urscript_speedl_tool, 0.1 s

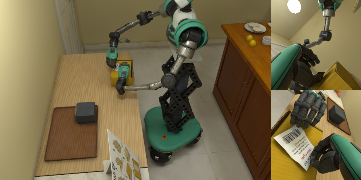R -149 1155 1581, 0 100 -1, -15 -1 -99, 7, tips 16 37 124, 21 59 125, 4 60 125, -12 60 121, -27 62 109. L -60 1138 1517, -2 43 90, -24 87 -42, 27, tips 13 -24 124, 21 -66 126, 4 -66 125, -12 -67 122, -28 -69 109. Base. Camera 2126, 0 66 75, 100 0 0

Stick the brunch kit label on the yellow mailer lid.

speedl(in_tool([0.024, -0.006, 0.001, 0.00, 0.00, 0.00]), a=5) # right
rq_move(222) # right
set_thumb([0.000, 0.000, 0.000]) # right
set_index([0.000, 0.000, 0.000]) # right
set_middle([0.000, 0.000, 0.000]) # right
set_ring([0.000, 0.000, 0.000]) # right
set_little([0.000, 0.000, 0.000]) # right
speedl(in_tool([0.006, 0.017, -0.145, 0.06, 0.17, 0.00]), a=5) # left
rq_move(157) # left
set_thumb([0.006, 0.053, 0.001]) # left
set_index([0.003, -0.055, 0.000]) # left
set_middle([0.000, -0.042, 0.000]) # left
set_ring([0.000, -0.047, 0.000]) # left
set_little([-0.005, -0.047, 0.000]) # left
set_base([0.000, 0.000, 0.00])
